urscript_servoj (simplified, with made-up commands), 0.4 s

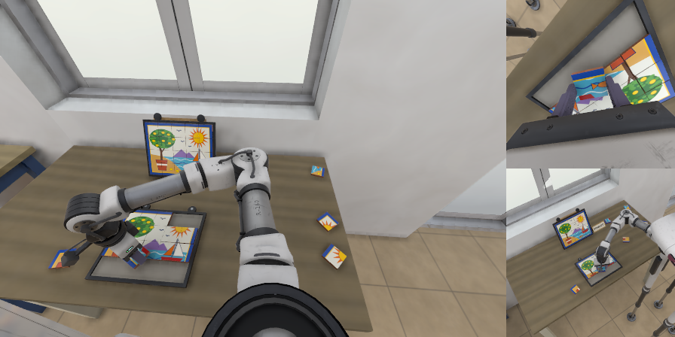R joints -13 84 -92 118 -96 90 -33, 371 412 60, 0 0 -100, 28 96 0, 54. Torso joints 640. Base. Camera 249 21 634, 68 18 -71, 26 -97 0
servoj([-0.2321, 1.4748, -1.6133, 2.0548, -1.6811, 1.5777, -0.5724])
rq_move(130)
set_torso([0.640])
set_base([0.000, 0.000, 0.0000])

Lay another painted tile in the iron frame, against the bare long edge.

servoj([-0.1075, 1.4656, -1.6798, 2.2577, -1.7237, 1.5568, -0.9084])
rq_move(151)
set_torso([0.641])
